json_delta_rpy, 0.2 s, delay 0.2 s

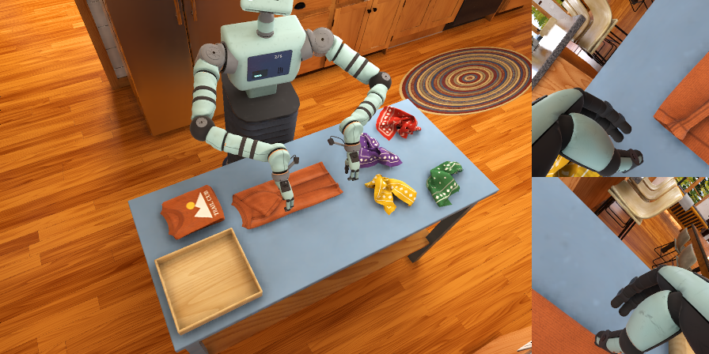R 608 -84 932, 0 -1 -100, 100 0 0, 30, tips 13 18 105, 18 60 106, 3 60 105. L 547 215 910, -1 -1 -100, -100 0 1, 20, tips 13 -23 105, 18 -56 105, 4 -56 105. Base. Camera 1223 -402 2098, -53 20 -82, 31 95 3

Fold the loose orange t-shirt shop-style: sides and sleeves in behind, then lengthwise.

{"right": {"position": {"x": -0.1, "y": 0.2, "z": 0.1}, "rotation": {"roll": 0.1, "pitch": -0.1, "yaw": 0.0}}, "left": {"position": {"x": -0.1, "y": 0.2, "z": 0.0}}, "base": {"forward": -0.1, "left": -0.5, "turn_left": 0.0}}
